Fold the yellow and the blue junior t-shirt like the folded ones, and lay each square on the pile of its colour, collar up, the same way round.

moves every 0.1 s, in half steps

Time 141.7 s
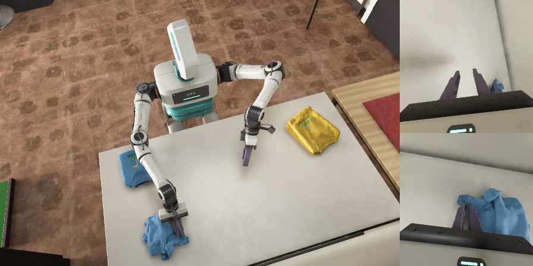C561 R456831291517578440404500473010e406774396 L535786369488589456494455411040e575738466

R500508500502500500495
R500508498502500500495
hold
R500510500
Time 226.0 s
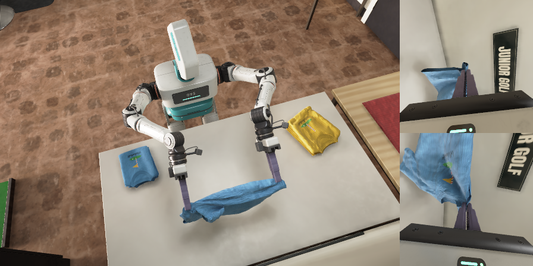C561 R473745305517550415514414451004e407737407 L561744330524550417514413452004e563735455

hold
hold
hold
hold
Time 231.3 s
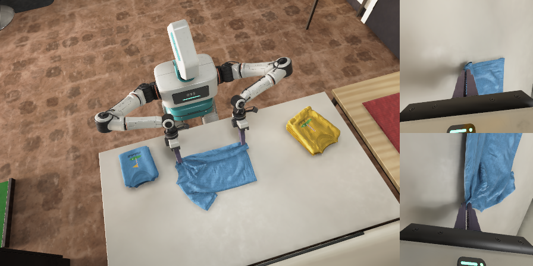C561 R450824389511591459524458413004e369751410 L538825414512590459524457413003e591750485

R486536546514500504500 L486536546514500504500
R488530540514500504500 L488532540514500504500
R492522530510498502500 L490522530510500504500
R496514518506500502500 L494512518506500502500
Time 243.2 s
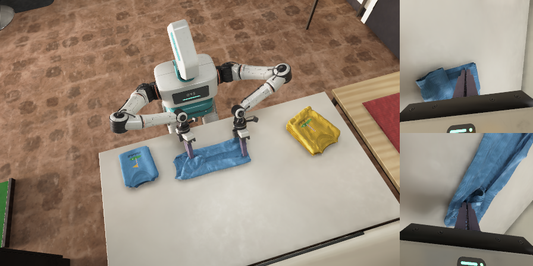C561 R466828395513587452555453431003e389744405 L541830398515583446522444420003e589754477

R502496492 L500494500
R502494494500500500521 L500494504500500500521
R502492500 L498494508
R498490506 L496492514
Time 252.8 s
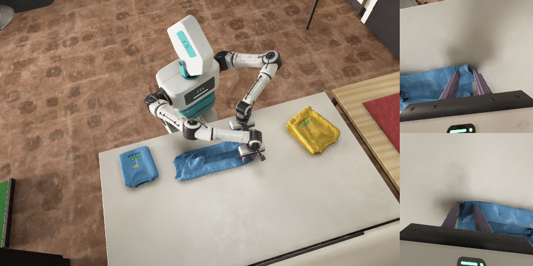C561 R545833391496600501404497473039e473760402 L537832422501599483596504527041e578747494

L500504498500500500509
R500506500500500500494 L500504498500500500497
R498506500 L498502498
R496506498500500500488 L496504498500500500490
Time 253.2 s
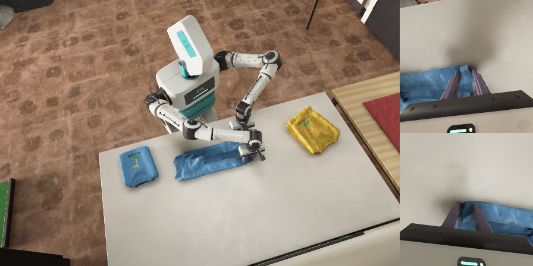C561 R545833391496600500404496473039e473760402 L537832422501598483596504527034e578748493

R494506498 L494504498
R496506500502500500493 L494504498500500500493
R494506498
R494508498500500500493 L496506498500500500494
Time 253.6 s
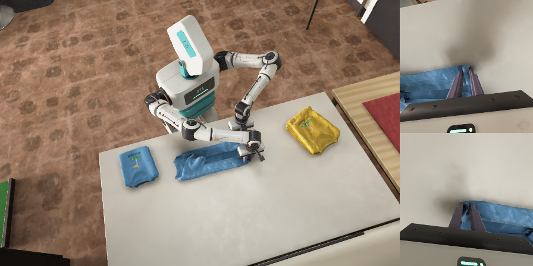C561 R543833391496600501404496473020e472760401 L536833421501598482596504527020e577748493

R494508498 L494506498
R496508498500500500495 L494506498500500500494
R494508498 L494506498
R494508498 L496506498
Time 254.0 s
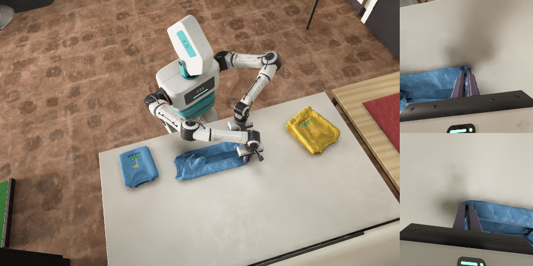C561 R542833391496600500404497473008e471760400 L535832421501598482596504527008e577748492

R492508498 L494506498
hold
R496508498
L498506500
hold
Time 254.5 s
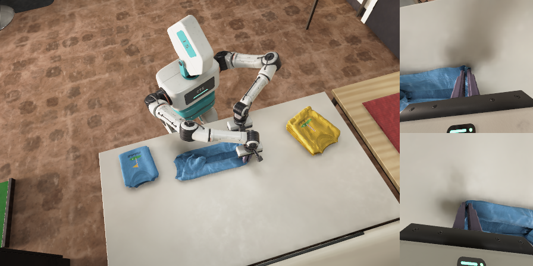C561 R542833390497600500404497473008e470759399 L534832420501598482596504527007e576747491

hold
R498506500502502500500 L498504500502504500500
R498502500502504500500 L498502500502506500500
R498494500 L498496500502502498500
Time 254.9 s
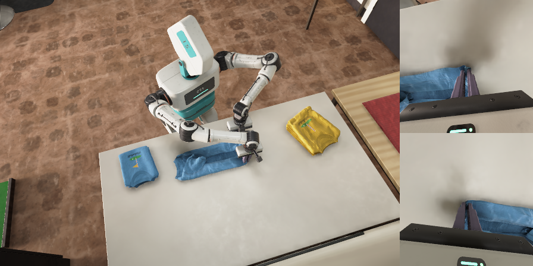C561 R541833390497600501403497474008e469759399 L534832420501598483597503525007e576748491

R498484500500500500495 L496486502
R496474502502496498500 L492476502500496498495
R496468504502494496500 L490468500500494496500
R494464504502492494500 L486462500502492494500
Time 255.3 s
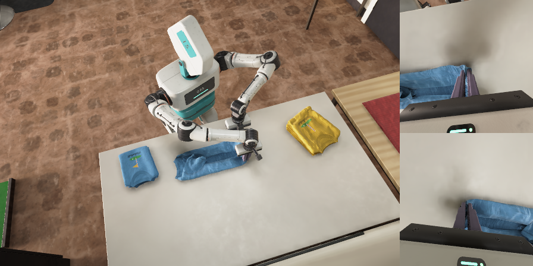C561 R541827391499600502404499471004e467756398 L532827421505599483596500528007e574745490

R492460504502490494500 L480460500502490494500
R488454504502488494500 L474454500500486492500
R484450506504484494500 L468450500500484492500e458458484
R482450504504482492500 L466452498502484492500e454458480
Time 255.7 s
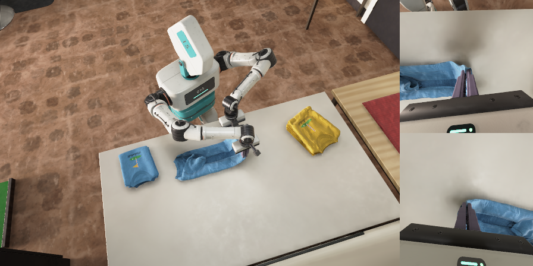C561 R538816392504600504408505461004e461751395 L526816421512598485592495538005e567737488

R482456504504484492500 L466456496504484492500
R480460504504484494500 L464462496504484492500
R480466504504484494500 L464466496504484494500
R482470504504486494500 L468470496504486494500
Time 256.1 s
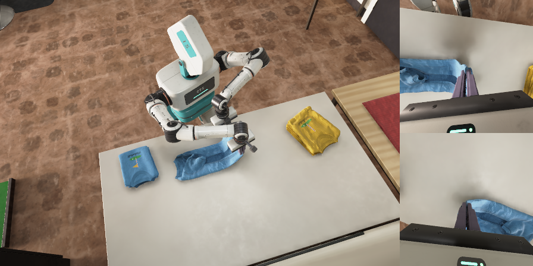C561 R533808393509599507414511451004e454747392 L518808420519598490586489549005e557731482

R484476502504488496500 L474476496502488494500
R488484502502492496500 L482484498502492496500
R494492502502496498500 L490490498500496498500
R498496500 L494496500500498500500
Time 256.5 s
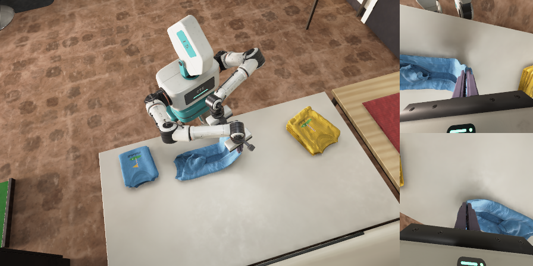C561 R531805393510599510417514447004e450746391 L514804419522597491583486553005e551728480

R500500500500498500500 L498500500
hold
hold
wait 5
B500500497
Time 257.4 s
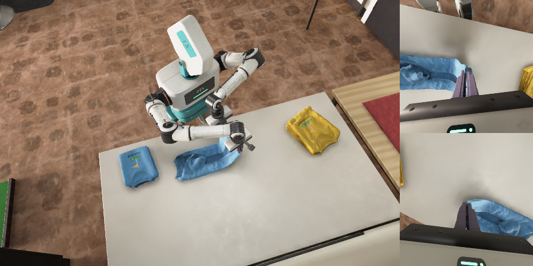C561 R531805393510599509417514446004e450746391 L514804419522597492584486553005e551728479

B500500488
B500500474
R498500498 B500500461
B500500450
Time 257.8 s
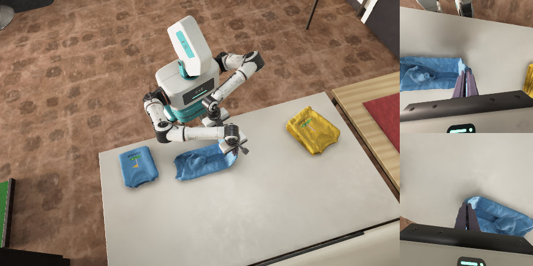C561 R523805388511599509413514452004e442746392 L508804416521597490587486547005e549728473

R498500498 L498500498 B500500441
B500500434
B500500429
B500500427
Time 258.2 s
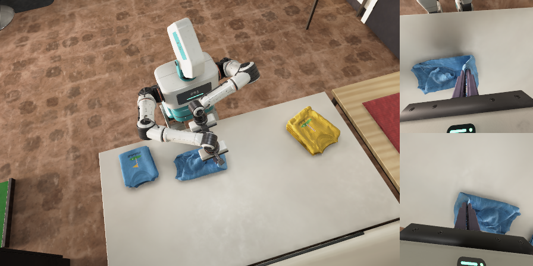C561 R499805377513599506406514470004e420746397 L490805407519597486595486529005e541728455

R500500500500502500500 B500500427
B500500430
B500500435
B500500443
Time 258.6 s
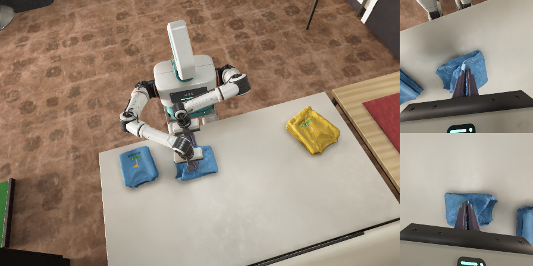C561 R471805372514599503401514492004e398746408 L469805403516597483599486508005e529728439

B500500452
B500500463
R502500500 L502500500 B500500476
B500500490
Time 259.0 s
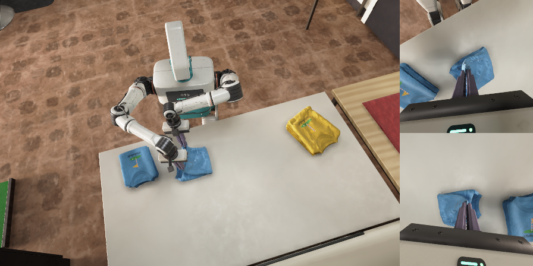C561 R456805371514599502401514504004e387746416 L457805403513597481599486496004e521728431

R504500500
L502500500
hold
hold
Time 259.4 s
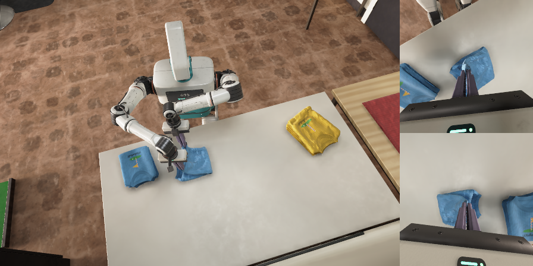C561 R456805371514599502401514504004e388746416 L457804403513597481599486496004e521728431

hold
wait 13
R500502500500498500500 L498504498500498500500
R498506498500496500500 L494508496500496500500
R496514494500492498500 L488514492500492498500
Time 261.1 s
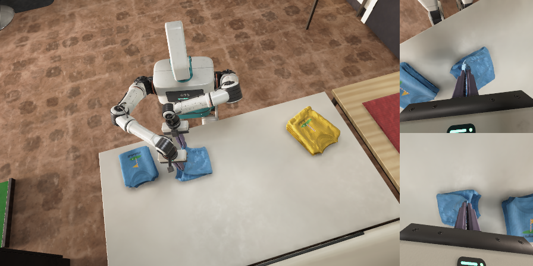C561 R456806371514599502401514502004e388747416 L456806402514597481599486498004e520729431

R496520490500490498500 L482520490500490498500
R496526488500488498500 L480526490500488498500
R496528488500486498500 L480528488500486498500
R494528488500486496500 L478530488500486498500
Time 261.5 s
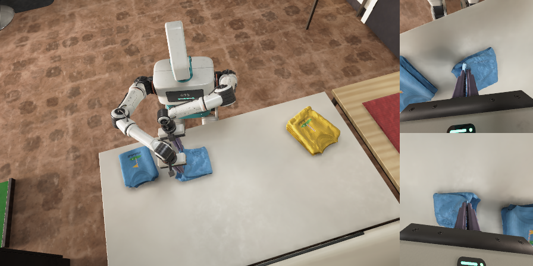C561 R455811368516599504402516492004e387750415 L452811400518597483598484508005e513732429

R494530488500486496500 L480530488500486498500
R496530490500486496500 L482528490500488496500
R496528492502488496500 L484528490500488496500
R496528492502490496500 L484530492502488496500
